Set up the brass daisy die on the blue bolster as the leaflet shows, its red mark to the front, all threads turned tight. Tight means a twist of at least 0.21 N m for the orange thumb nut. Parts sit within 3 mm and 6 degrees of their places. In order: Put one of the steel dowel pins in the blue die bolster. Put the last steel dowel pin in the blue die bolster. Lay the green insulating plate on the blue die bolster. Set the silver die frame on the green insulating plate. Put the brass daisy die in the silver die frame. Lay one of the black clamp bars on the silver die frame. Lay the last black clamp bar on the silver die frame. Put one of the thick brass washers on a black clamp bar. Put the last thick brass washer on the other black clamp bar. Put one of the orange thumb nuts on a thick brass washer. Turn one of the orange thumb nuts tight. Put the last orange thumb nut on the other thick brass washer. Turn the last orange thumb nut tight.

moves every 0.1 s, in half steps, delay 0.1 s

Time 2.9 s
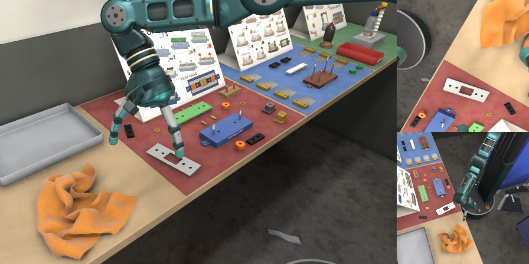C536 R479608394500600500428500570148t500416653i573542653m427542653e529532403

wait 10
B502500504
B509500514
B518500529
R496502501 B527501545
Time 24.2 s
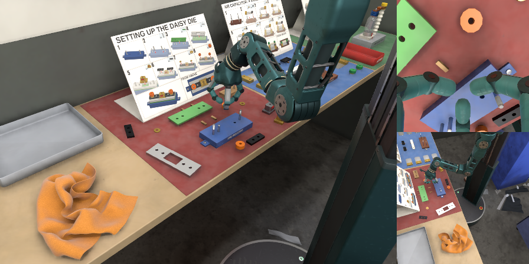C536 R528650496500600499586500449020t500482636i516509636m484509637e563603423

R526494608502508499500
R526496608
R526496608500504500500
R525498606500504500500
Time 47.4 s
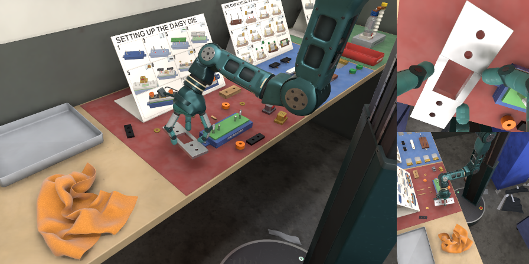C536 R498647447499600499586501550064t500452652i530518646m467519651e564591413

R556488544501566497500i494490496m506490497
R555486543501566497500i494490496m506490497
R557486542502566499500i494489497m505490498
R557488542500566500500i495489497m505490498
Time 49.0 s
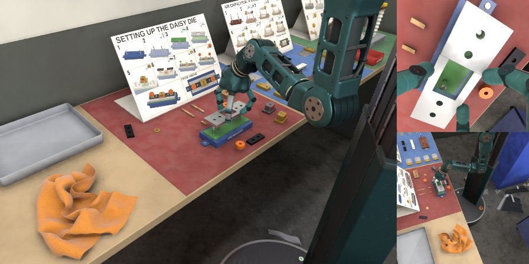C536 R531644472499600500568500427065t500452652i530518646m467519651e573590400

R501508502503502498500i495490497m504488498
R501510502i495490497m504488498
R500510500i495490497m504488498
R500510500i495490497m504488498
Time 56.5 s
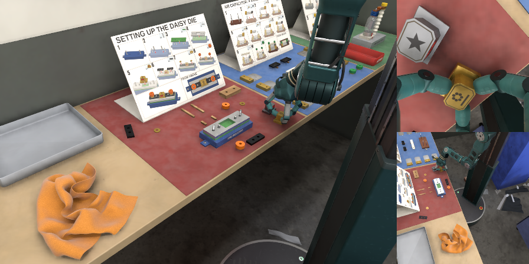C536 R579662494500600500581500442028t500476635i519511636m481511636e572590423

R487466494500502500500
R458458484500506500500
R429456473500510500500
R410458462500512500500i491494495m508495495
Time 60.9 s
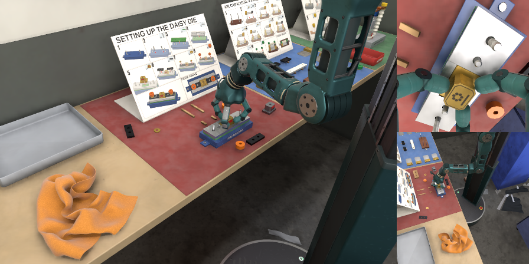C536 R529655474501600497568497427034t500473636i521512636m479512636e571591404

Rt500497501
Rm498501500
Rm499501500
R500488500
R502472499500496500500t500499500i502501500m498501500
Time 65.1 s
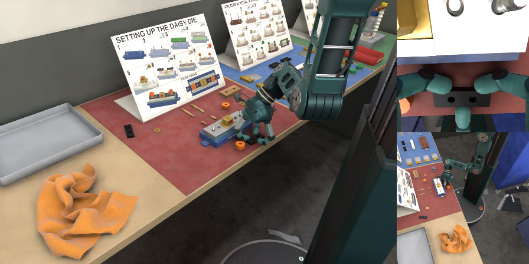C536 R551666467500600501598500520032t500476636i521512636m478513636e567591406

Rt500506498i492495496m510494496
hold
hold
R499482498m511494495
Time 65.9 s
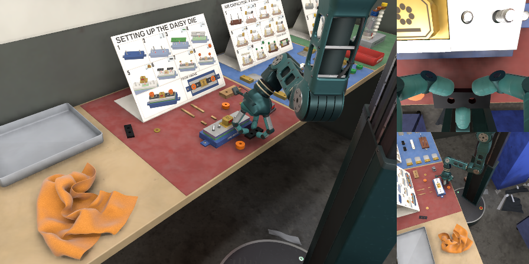C536 R548659466500600500598500521028t500479635i518511635m477513636e568591405

R401450503500494500500
R392466504m512493494
R397476504
R420494503501502502500
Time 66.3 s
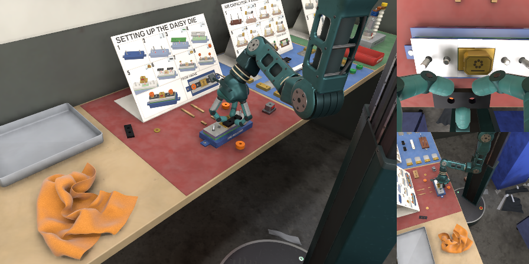C536 R527648467501600501597499525028t500479635i518511635m477513636e568591409

R446506502
R475510502
hold
hold
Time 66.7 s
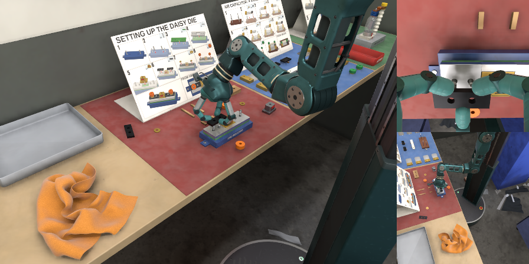C536 R517648467501600501597499524028t500479635i518511635m477513636e566591413

hold
R500500500498502501500
R501502502499502506500
R502504503498504508500
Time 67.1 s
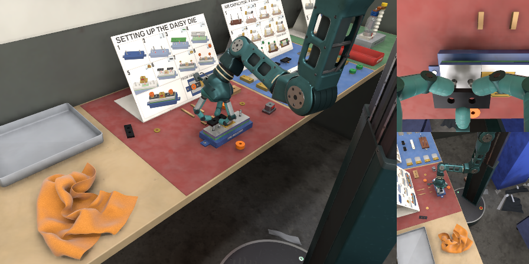C536 R517649468500600500597500523028t500479635i518511635m477513636e566591413

R503506501
R500506500
R500508500
R500510500
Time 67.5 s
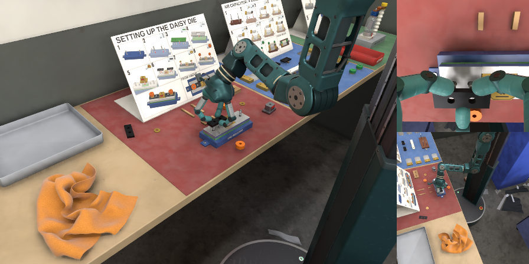C536 R518650468497600500598503522028t500479635i518511635m477513636e566591413

R500510500
R500510500
R500510500
R500510500
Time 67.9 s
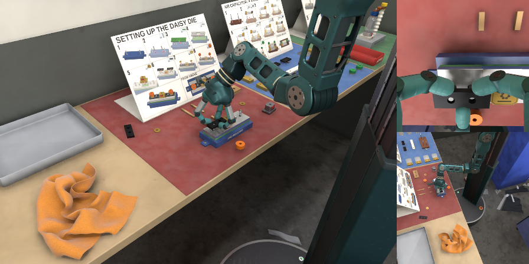C536 R518652468497600500598503522028t500479635i518511635m477513636e566591413

R500510500
R500510500
R500510500
R500510500
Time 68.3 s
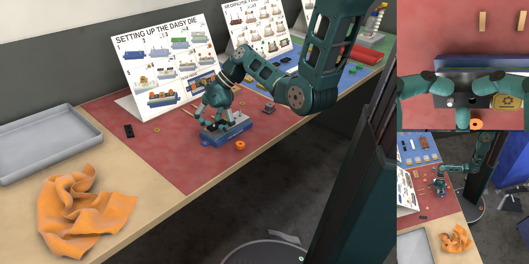C536 R518654468497600500598503522028t500479635i518511635m477513636e566591413

R500510500i493497495m512494493
R500510500i493497495
Ri493497495
R500502500i493497496
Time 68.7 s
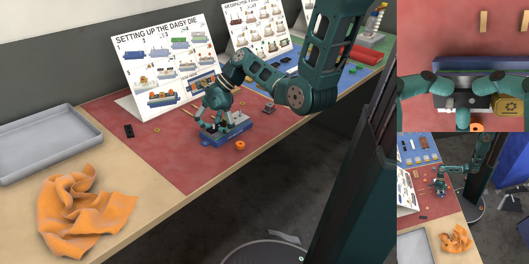C536 R518656468497600500598503522028t500479635i518511635m477513635e566591413

Ri493498496m512494494
Ri493498496m512494494
R500502500t500502499i494498497m509495496
Rt500501500i498499499m503498499
Rt500499500i501500500m500500501
Rt500498500i501501500m499501500
Rt500497500i502501500m498501500
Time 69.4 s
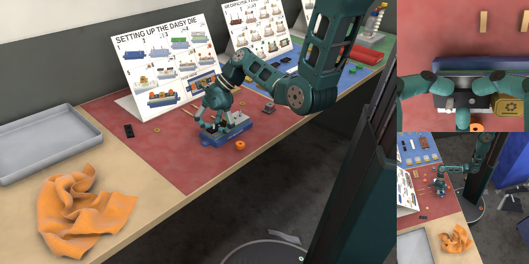C536 R518656468497600500598503522029t500479635i518511635m477513636e566591413

Rt500497500i503501500m498501500
Rt500494500i505503500m496502501
Rt500495501i506504501m495503502
Rt500496501i504502501m494503503
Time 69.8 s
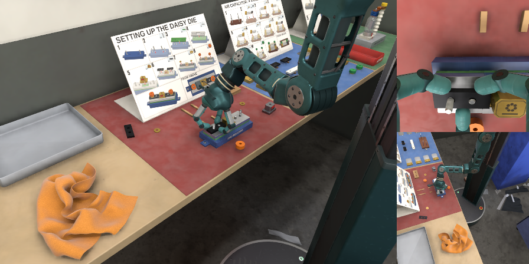C536 R518657468497600500598503522036t500475635i522512635m476514635e566591413

Rt500498501i502501501m494503503
R502500499m494503503
R502488499m494503504
R496474498500498500500m496503503
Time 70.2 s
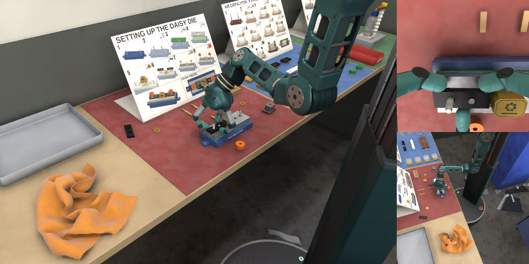C536 R518656468497600500598503522044t500471636i525515636m472516636e566591413

R479458497500494500500m500500501
R458452494500486500500m504498498
R437462492500482500500m506497498
R427482488500480500500
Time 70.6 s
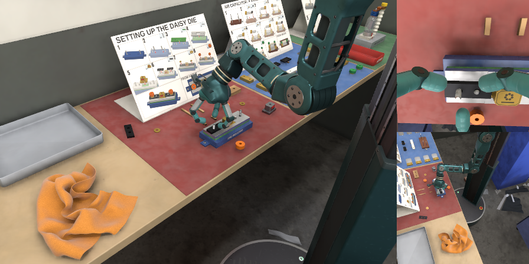C536 R515650467497600500597503525046t500470636i525515636m469518639e565591414

R443504490498484501500
R466516496498490501500
R486514500
hold
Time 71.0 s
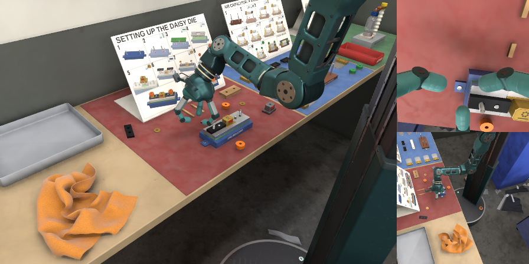C536 R502648465498600499593503537042t500471636i525515636m474515637e560590420

hold
hold
B501500500
B509500497
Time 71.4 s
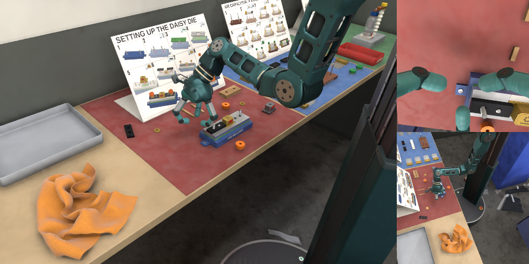C536 R502649465497600499593503537042t500471636i525515636m474515637e560590420

B524500493
R497502499 B540500488
B552499485
B556499483
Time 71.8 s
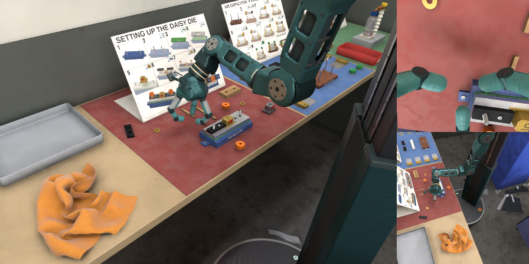C536 R496648468496600499593504536042t500471636i525515636m474515637e552590422

B553499484
B543499488
B528500492
B512500498
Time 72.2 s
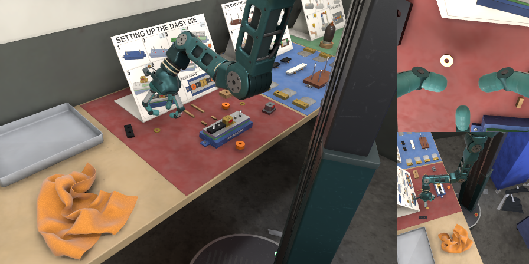C536 R477650477498600499595503532042t500471636i525515636m474515637e532590429

hold
R505496497501500502500
hold
hold
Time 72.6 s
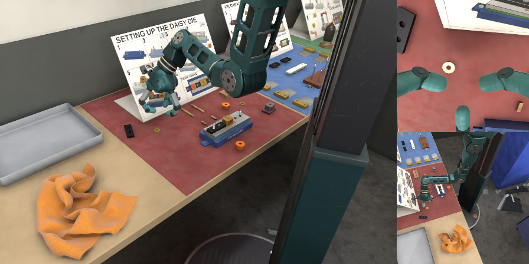C536 R475649479497600499595503531042t500471636i525515636m474515637e529590430

R497502502
hold
hold
R493502486500490500500
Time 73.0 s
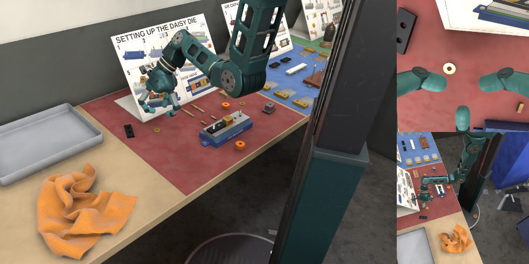C536 R474649479497600499595503531042t500471636i525515636m474515637e530590430

R480508470500480500500
R467512457502470499500
R458514451502466499500
R453516452502462499500
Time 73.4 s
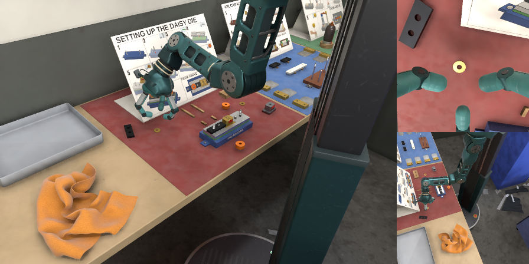C536 R471650474497600500590503543042t500471636i525515636m474515637e529590429

R449514459500462500500
R440512478500462500500
R431512500499464498500
R427510531501472497500
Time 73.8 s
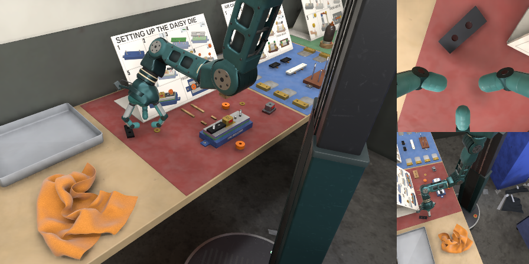C536 R460653465498600500576501565042t500471636i525515636m474515637e523589433

R431510555501482497500
R448516551500490500500
R470520534
R490516514
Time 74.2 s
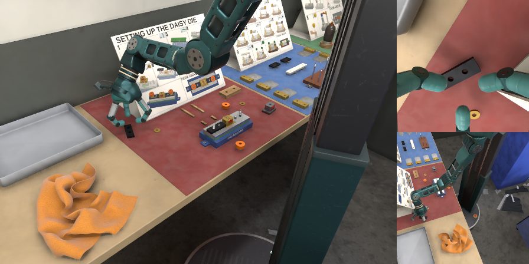C536 R446656474500600500565500576042t500471636i525515636m474515637e506582445

R498504504
hold
hold
R498512501
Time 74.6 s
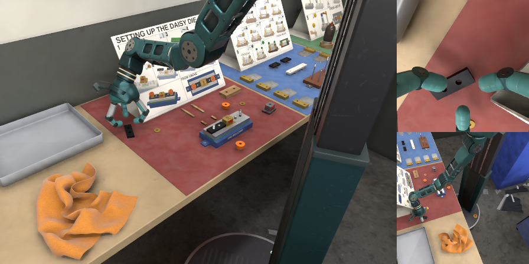C536 R445658476500600500565500576042t500471636i525515636m474515637e504580448

R498524501
R500532500
R502532499
R502526499
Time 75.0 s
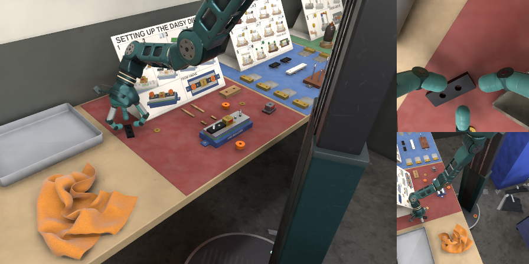C536 R445661476500600500565500576042t500471636i525515636m474515637e502578449

R500518500500500500500
R500510500
hold
Ri500500501
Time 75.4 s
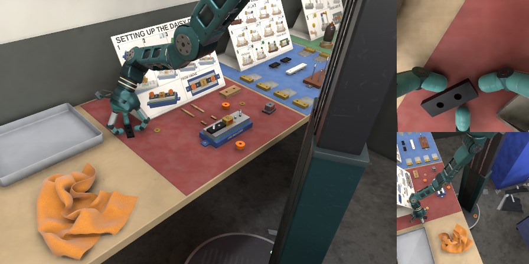C536 R445666476500600500565500576042t500471636i525515636m474515636e500576451

Rt500503501i498499501m502499501
Rt500509501i493496501m507496501
Rt500512500i490494500m510494500
Rt500500499i498499499m502499499
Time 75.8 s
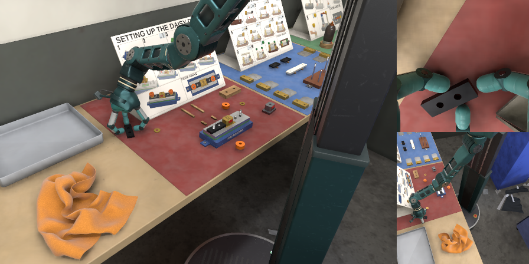C536 R445666476500600500565500576037t500474637i523514637m476514636e500576451

Rt500501497i495497496m505497496
Rt500504496i493496494m508495494
Rt500506497i492495495m509495495
Rt500507497
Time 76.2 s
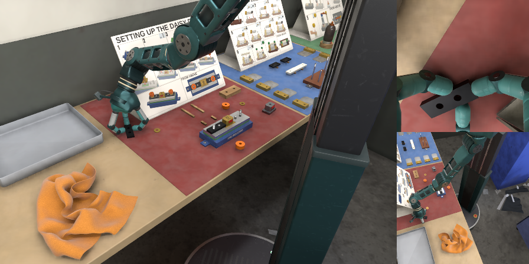C536 R445666476500600500565500576026t500478635i517510634m480511635e500576451

Ri494496497
Rt500505498i495497498m508495496
Rt500506497i494497497
R500500500m509494495
R501484497
R504466492t500507497
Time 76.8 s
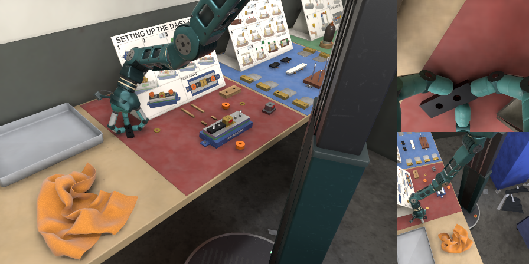C536 R445666476500600500565500576026t500478635i517510634m481511635e500576451

R526458473500496500500
R550460452t500506497i496498498m507495495
R577474439t500506496i495497497m509494494
R595484444500502500500i494497497m509494494
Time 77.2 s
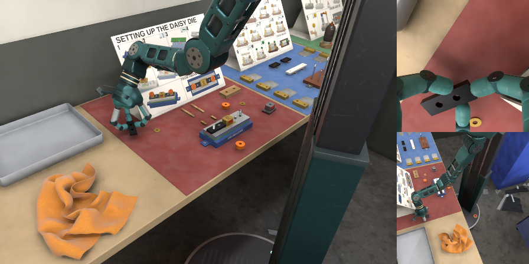C536 R450659471500600500564500577025t500478636i517510634m481511636e509583443

R609490469499512498500t500507495
R613488497499522498500
R613486519499530498500
R611484530500536500500
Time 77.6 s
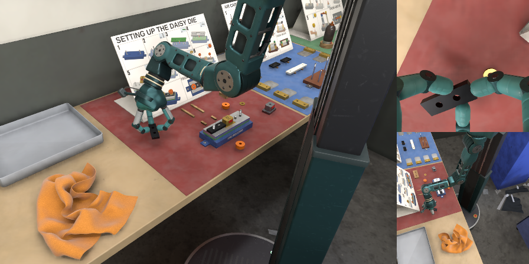C536 R471656464500600500569500572025t500478636i517510634m481511636e528590429

R604484534502540499500
R599484533501540497500
R591486533501540497500m509493493
R589488532501542497500m509493493
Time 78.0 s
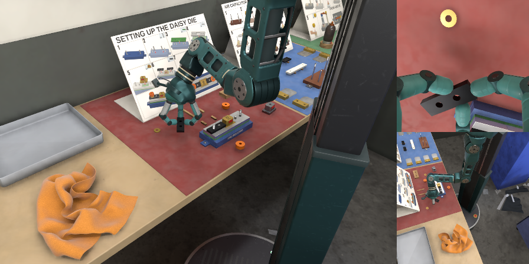C536 R490653469499600500584501554025t500478636i517510634m481511636e536591420

R586488532501542497500i495497498m509493493
R583486531499542498500m509493493
R581486532500542500500m509493493
R580488531502542499500m509493493
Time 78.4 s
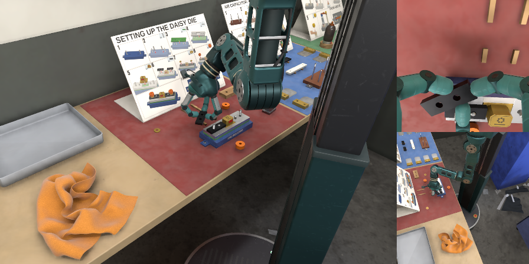C536 R510649476499600500597501525025t500478636i517510635m481511636e537591415

R582490530501540497500m509493493
R582490530501540497500m509493493
R584492533499540498500m509493493
R583496531499540498500m509493493
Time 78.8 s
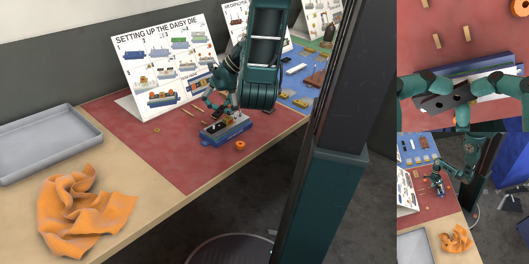C536 R524647481499600500600501500025t500478636i516510635m481511636e536591416

R568504527499532498500m509493493
R548512518501522497500m509493493
R524510511m509493493
R509504503502504499500m509493493
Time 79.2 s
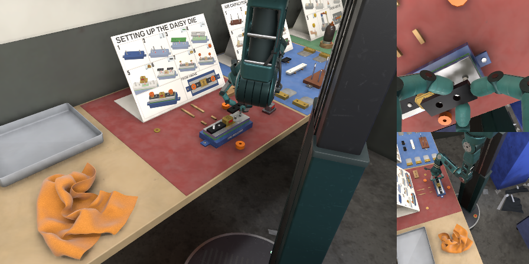C536 R540648487499600500596501474025t500478636i517510635m481511636e536591420

Rm509492493
Ri495498498m509492493
Rm509492493
R501504502495500503500m509492493
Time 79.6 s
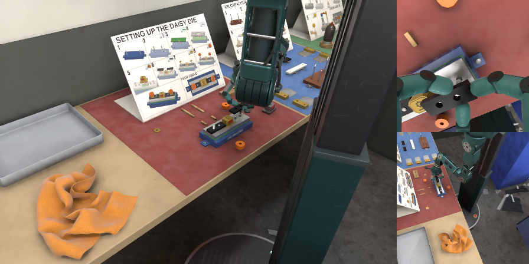C536 R541648488500600500596500472025t500478636i517510635m481511636e536591420

R501508502493500507500m509492493
R501508502494500506500m509492493
R501506502m509492493
R500506500i496498499m509492493
